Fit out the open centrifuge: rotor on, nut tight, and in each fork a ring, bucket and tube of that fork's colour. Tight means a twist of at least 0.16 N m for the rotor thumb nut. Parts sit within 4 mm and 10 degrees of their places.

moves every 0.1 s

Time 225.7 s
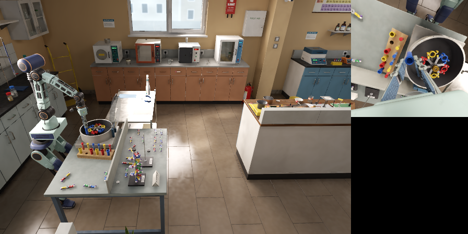C531 R295771672500600499442501581027e220656676

R491494561501499500500
R490495560
R489497560
R489498558
R490504548
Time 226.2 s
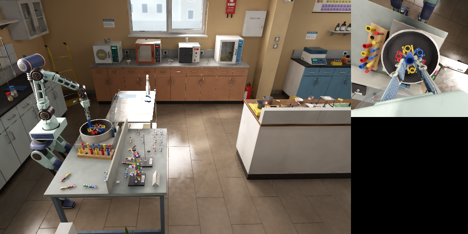C531 R289768704500600499441501581027e217655679

R493511535
R496519522
R498522510
R499515503
hold
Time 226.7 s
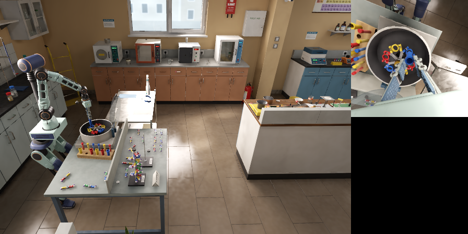C531 R287777714500600499441500581027e223656682

R500500500
hold
hold
R500504499
R500508499
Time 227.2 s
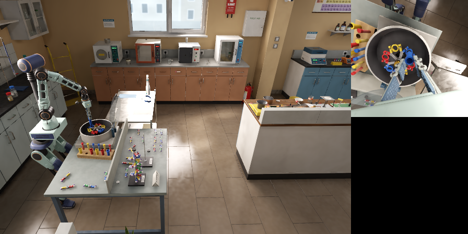C531 R287777714500600500441500581027e224656682

R500512499
R500516500
R500523500
R500529500
R500530500
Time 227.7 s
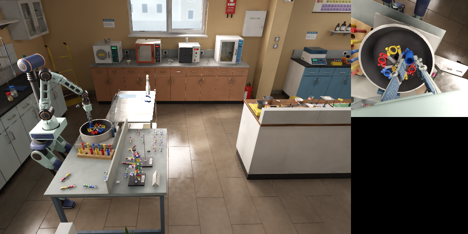C531 R287788714500600500441500581027e231658684

R500528501
R501521501
R500513500
hold
R500501500
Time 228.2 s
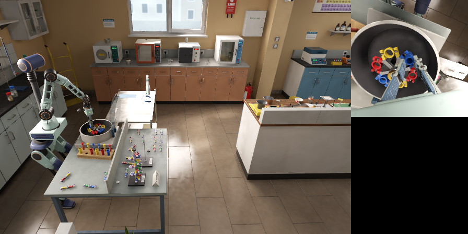C531 R287798714500600500441500581027e239660686

hold
R500500500
R500500500500500500512
hold
R500500500
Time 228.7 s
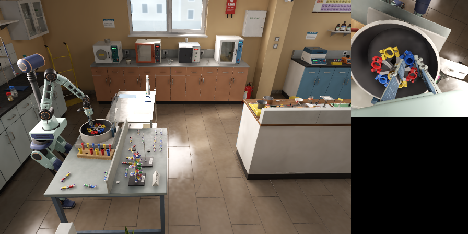C531 R287798714500600500441500581035e239660686

hold
R500498499
R500486499
R502475496
R508473486
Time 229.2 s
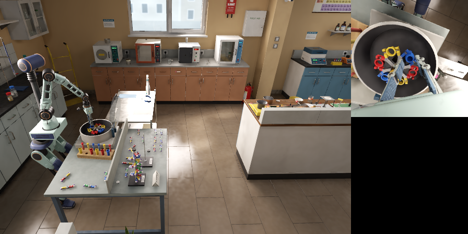C531 R288792713500600500441500581040e234658684

R516478473
R528487460
R536495452
R541500448
R542502448
